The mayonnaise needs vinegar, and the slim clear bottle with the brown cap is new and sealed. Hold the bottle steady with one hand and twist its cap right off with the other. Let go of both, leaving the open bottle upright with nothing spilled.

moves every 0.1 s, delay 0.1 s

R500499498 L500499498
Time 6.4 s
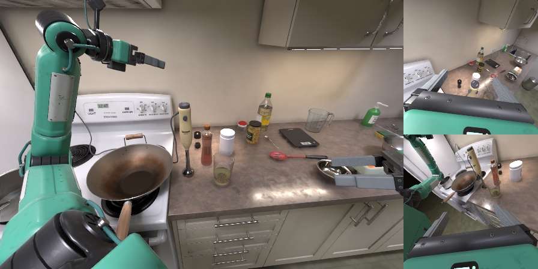C532 R572563316423544546560529574110e636599224 L460518390559534573577502436110e385581342

R500500498
Re499499499 Le502501500
Re499498497 L500500498e504503501
Re498496496 Le506504501
Re498495495 Le507504500
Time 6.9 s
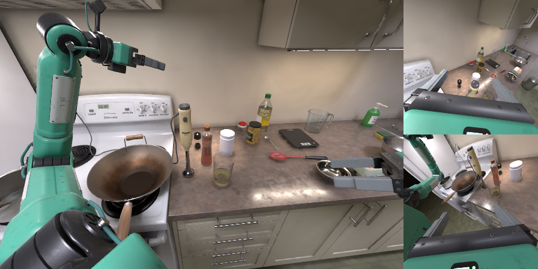C532 R572565316423544546560529574110e636600222 L460521390559535573577502436110e386585342

Re497493494 Le508503500
Re497493493 Le508504499
Re497492493 Le509504498
Re497492493 Le509503497
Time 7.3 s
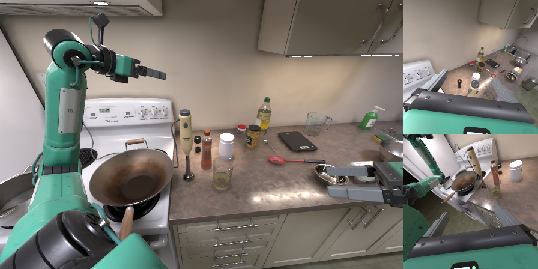C532 R572573316423544546561529574110e635605219 L460528390559534573577502436110e390594342

Re497491493 Le508503496
R500499498e497492493 Le508502495
Re497492495 L500498497e507501495
R500499498e497493496 Le505501496
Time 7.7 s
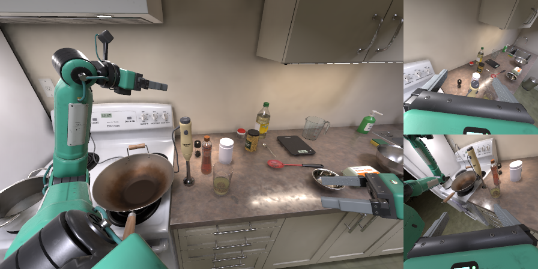C532 R572581316423544546561529574110e634609216 L460537390559534573577502436110e394604340

Re498495497 Le504500497
hold
Re499498499 Le501499499
hold
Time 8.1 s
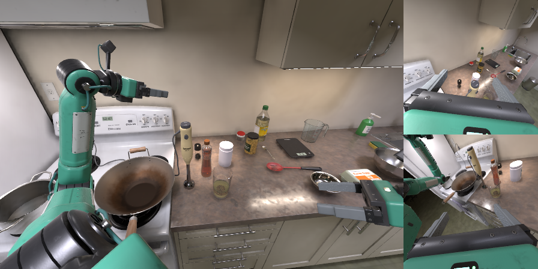C531 R572585316423544546561529574110e633611215 L460540389559534573577502436110e395608339

L500498498
hold
hold
R500498500500500500460 L495505508500504500480
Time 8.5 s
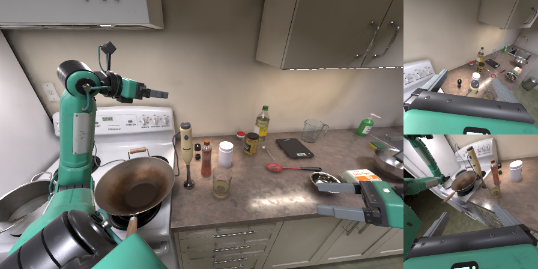C532 R572586316423544546561529574110e633612215 L460541389559534573577502436110e395608339

R500497501499501500460 L490512518501509499500
R499497502498502500460 L485516529501512499500
R499497502498502499480 L483515536501514499500
R499497501 L484511540501516499500
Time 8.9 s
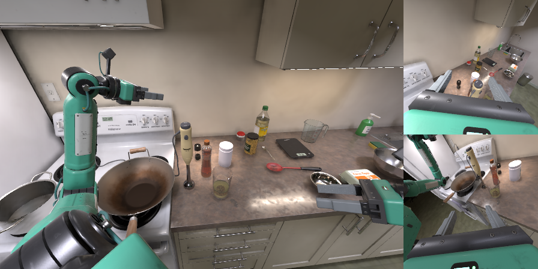C531 R572585317424545546562531572061e633610216 L455546400569534564567502426090e399615337

R499497501498501500500 L487507542501517499500
R500496502497502500500 L490505544501517499500
R500496502497502499500 L492503544501517499500e501474518
R499496503498502499500 L496503544500517499500e503467522
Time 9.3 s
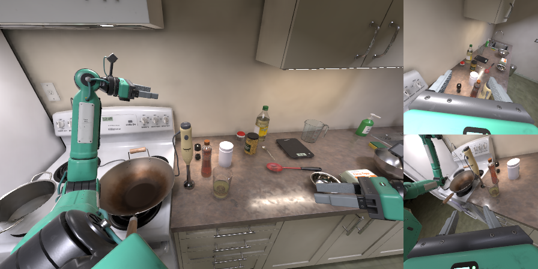C532 R572584319425548546564533570061e634608218 L450550419584532544546502411090e399607343

R499496503498503499500 L501505542500518499500e506463524
R499495503497503499500 L506509538501518498500e512464525
R500495502496503499500 L511514533501518498500e517464525
R500496502497503499500 L516522527500517499500e523469524
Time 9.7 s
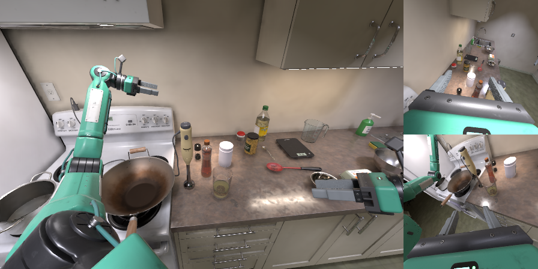C532 R571582321428551547567535566061e635605221 L451554437594529520520501402090e404592353

R499496502497503500500 L520529520500517499500
R499496502497502500500 L524535511500516499500
R500496503497502499500 L527539504500515500500
R499496502497502499500 L527542498500513500500
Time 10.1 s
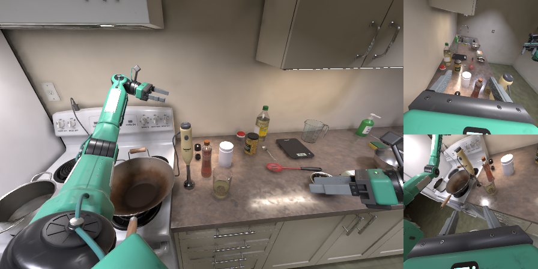C532 R571581322430554547570537561061e635603223 L459568445596527495495500400090e417586361

R498495501498502499500 L526543493500511500500
R498495500498502499500 L525543490500509500500
R499496500498502500500 L524543487500509500500
R499497501498502500500 L523543486500508499500
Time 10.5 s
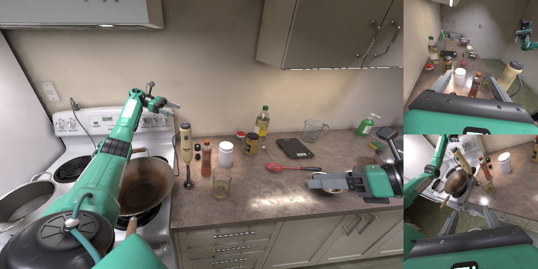C532 R570579324432556547572539557061e635600225 L470588443594527480479500402090e425591362

R500497501498502500500 L524543485500507499500
R500497500499502499500 L523543483500507500500
R499497500499502499500 L522542482500506500500
R499497499499501500500 L521540483500506500500
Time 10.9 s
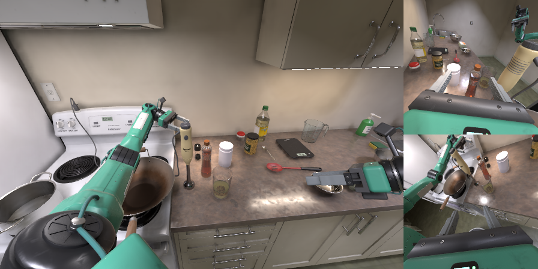C532 R570579325434558548574540554061e635598226 L480607437592526469468501405090e429600360

R500498499499501500500 L518536484500505500500
R500498500499501500500 L515529486500504500500
R500498500499501500500 L511522488500503500500
L506511492e510506500
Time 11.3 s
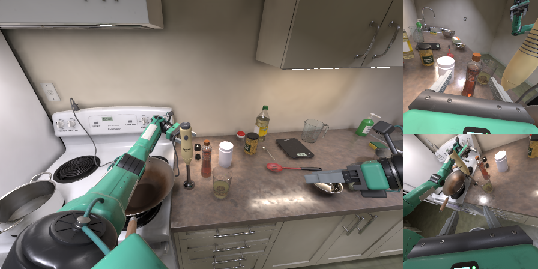C532 R570578325434559548575541552061e635597227 L488622432589525463461500408090e433606359

L502502496
hold
hold
hold
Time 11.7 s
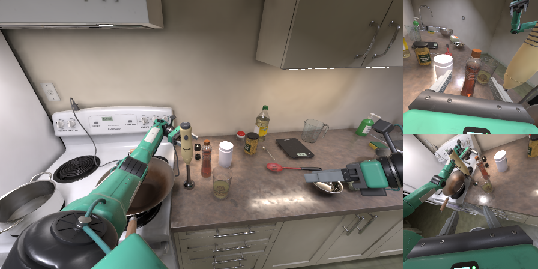C532 R570578325435559548575541552061e635597228 L489624431589525462461500408090e434607358

hold
R500499497 L500498497
R500498496 L500497495
hold
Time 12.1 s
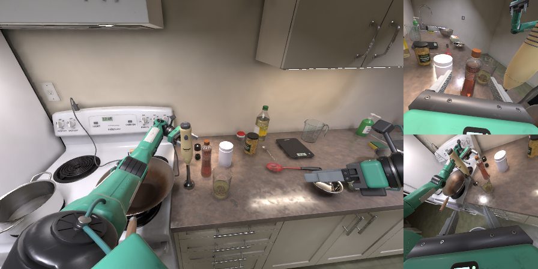C532 R570578325435559548575541552061e635597227 L489624431589525462461500408090e433608358

hold
hold
L501498498
R500499498498502501500 L503498496500500500488
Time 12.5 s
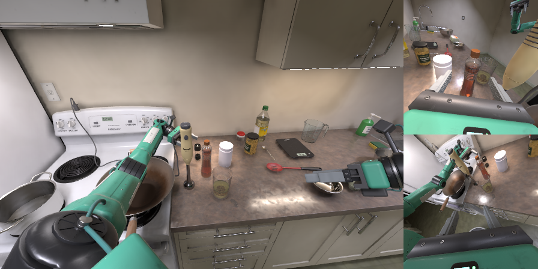C532 R570578325435559548575541552061e635597227 L488624431589525462461500408090e433608358

R500499498490509507500 L512499489
R500499498481517513500 L523500483
R500499498478520516500 L531504480
R500499498478520516500 L533506482
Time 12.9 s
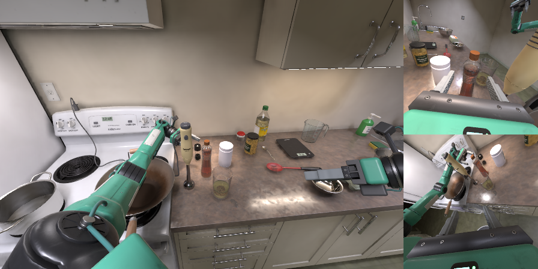C532 R570577325435559548575559530061e636596227 L495624426589526462461500408078e432615354

R500500498477520516500 L531506484
R500499498477521516500 L526505487500500500494
R500499498477521516500 L520504490
R500499498480518515500 L514503492
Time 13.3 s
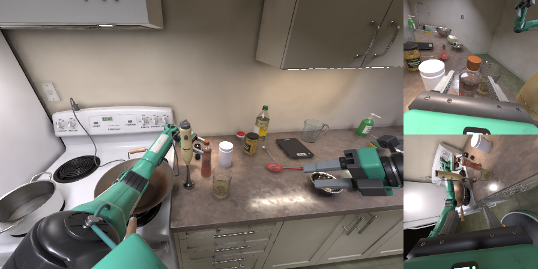C532 R569577325435559548560578484061e637594226 L508628421589526462461500408072e435620351

R500499498488511509500 L507500495
hold
hold
L499499498500500500460
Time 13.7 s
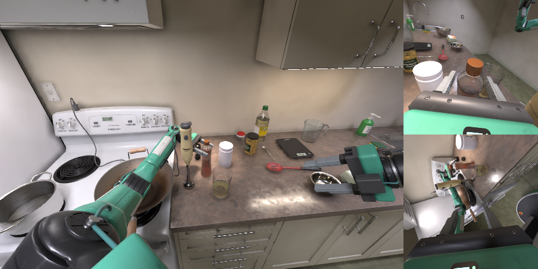C532 R569578325435559548548581465061e637594226 L510628419589526462461500408072e435621350

L500499498500500500460
L500498498500500500460
L500498498500500500460
L500498498500500500490
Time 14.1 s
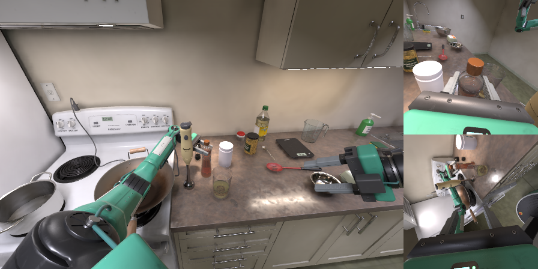C532 R570578325435559548548581465061e637594226 L510628419589526462461500408049e435621350

L500498498500500500490
L500498498500500500490
L500498498501500500490
hold
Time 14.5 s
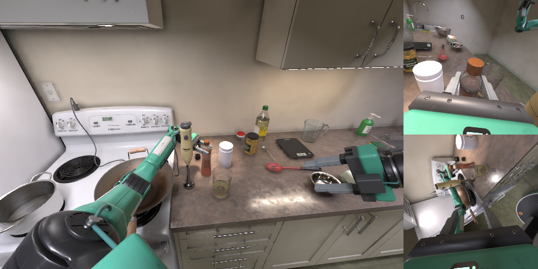C532 R570577325435559548548581465061e637594226 L510628419589525462461500408047e435621350

hold
hold
hold
R497493502497503499500 L500486499
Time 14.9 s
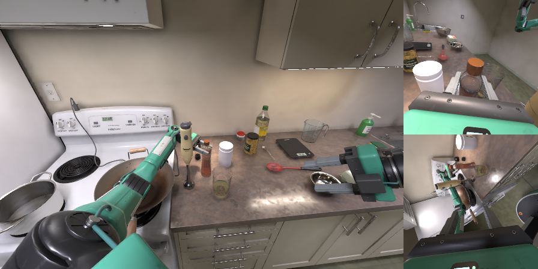C532 R570577325435559548548581465061e637594226 L510628419589526462461500408047e435621350

R494486505494506498500 L499472501
R491480507492509497500 L498458503
R490479508490512497500 L496449504500501499500e507482513
R490478508489513497500 L497444504500502499500
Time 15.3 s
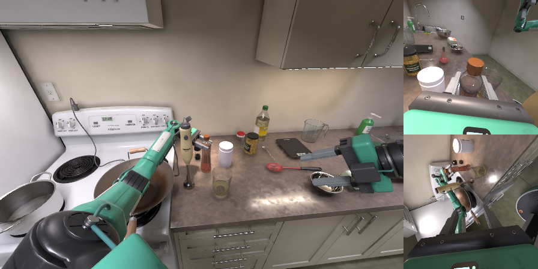C532 R567571328442566548546575453061e637583234 L510616420589526462460500408047e435616353

R492480507489513497500 L498444504
R492481506489513498500 L499444503500501500500
R492482505490513498500 L499443501501502500500
R493483504490514498500 L500443497501502499500
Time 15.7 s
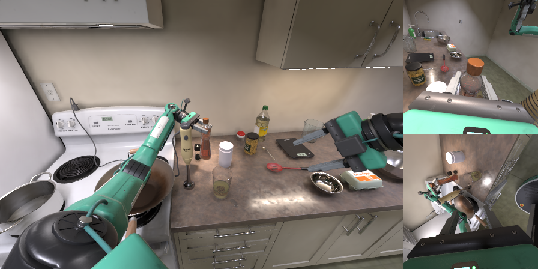C532 R563563332453575546537564433061e634569243 L509593423588526460458499409047e437605360

R493484503490514497500 L501444494500502499500
R493484502490513497500 L503445490500503500500e503472511
R493485502490513498500 L505445485500503500500
R493486501491514498500 L507449478501503499500
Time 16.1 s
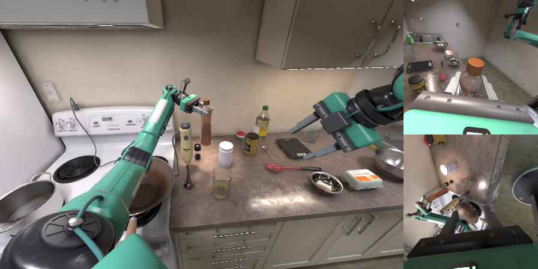C532 R560557334465584542524551417061e629556250 L510569420586526456455500411047e438595364

R494487501491514498500 L510452471501503499500
R494487500491514498500 L513459465500503500500
R492487500490514498500 L516464459500504500500
R492488500491514498500 L517474454500504499500
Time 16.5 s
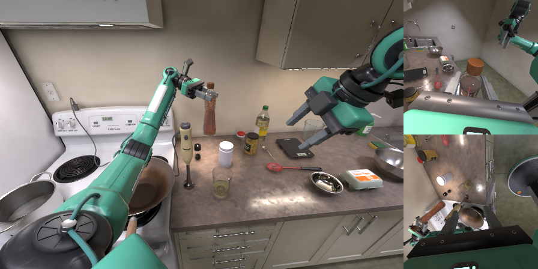C532 R557551336476590536506538408061e623545255 L514551408584526452451500413047e439592365

R492488501491515498500 L518482451500504499500
R491487500491515498500 L520489449500503500500e506516495
R490487500491514498500e479475511 L520494448500503500500e507517495
R490487500492514498500e479469507 L520499447501503499500e506519494
